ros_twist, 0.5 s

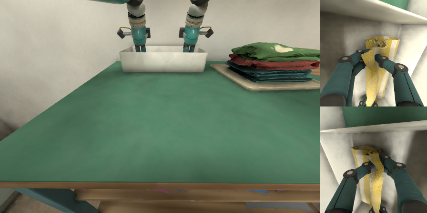R 745 -119 39, 47 0 -89, -89 -1 -47, 2, tips 0 -3 146, 12 12 150, -12 19 144. L 741 81 37, 46 0 -89, 89 1 46, 2, tips 0 9 145, 12 -10 146, -12 -8 145. Base. Head 0 36. Camera 186 0 149, 81 0 -58, 0 -100 0

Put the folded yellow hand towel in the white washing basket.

right_twist: {linear: {x: -0.019, y: 0.000, z: 0.019}, angular: {x: 0.00, y: 0.13, z: 0.00}}
right_gripper: {position: 0.000}
right_thumb: {thumb_x: 0.000, thumb_y: 0.000, thumb_z: 0.000}
right_index: {index_x: 0.000, index_y: 0.000, index_z: 0.000}
right_middle: {middle_x: 0.000, middle_y: 0.000, middle_z: 0.000}
left_twist: {linear: {x: -0.019, y: -0.001, z: 0.021}, angular: {x: 0.00, y: 0.13, z: 0.01}}
left_gripper: {position: 0.000}
left_thumb: {thumb_x: 0.000, thumb_y: 0.000, thumb_z: 0.000}
left_index: {index_x: 0.000, index_y: 0.000, index_z: 0.000}
left_middle: {middle_x: 0.000, middle_y: 0.000, middle_z: 0.000}
cmd_vel: {linear: {x: 0.000, y: 0.000}, angular: {z: 0.000}}
head: {pan: 0.00, tilt: 0.00}
